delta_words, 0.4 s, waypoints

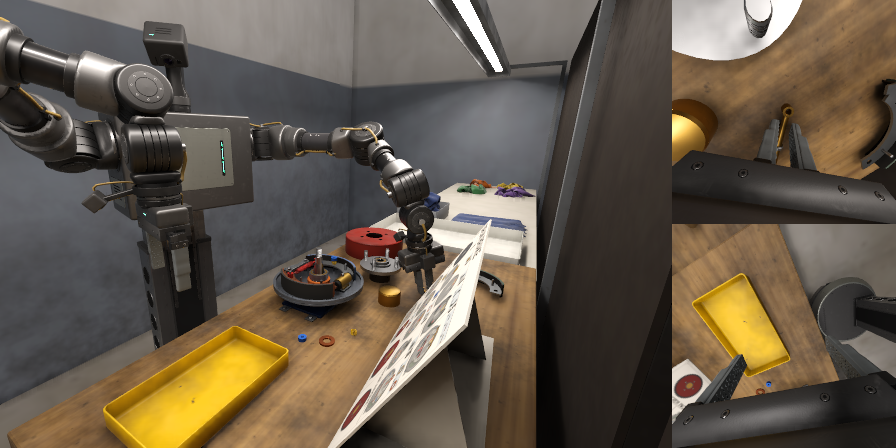R -285 235 508, 0 100 0, -72 0 70, 110. L 251 400 787, 22 97 5, 95 -22 23, 16. Base. Camera 425, 0 27 96, 100 -2 0

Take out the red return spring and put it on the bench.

R left 1 away 1 tipaway 0 L left 25 up 68 tipaway 0 B500500500
